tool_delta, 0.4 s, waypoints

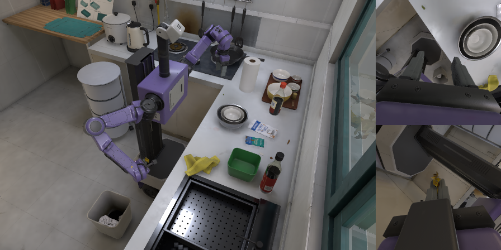R -249 1247 935, -3 59 81, -62 -65 44, 6. L 214 848 1330, 0 100 0, 35 -1 -94, 60. Base. Camera 1899, 1 70 71, 100 -2 0

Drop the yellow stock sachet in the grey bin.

R665473546518529520501 L500500500500500500499
